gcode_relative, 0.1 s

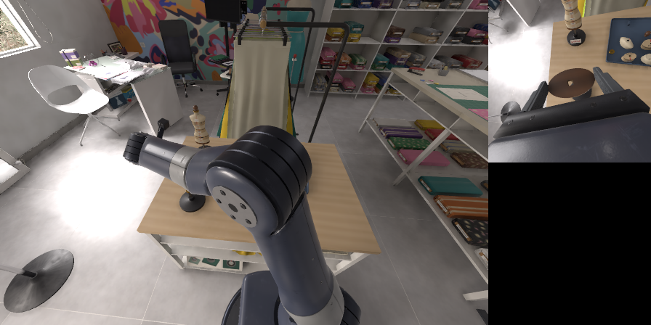R 459 470 1102, 68 17 -72, 25 -97 0, 90. Base. Head 6 45. Camera 21 163 1534, 70 7 -71, 10 -100 0

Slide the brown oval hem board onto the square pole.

G91 G1 X5.6 Y0.9 Z-6.0 A0.0 B0.0 C0.0 S80.1
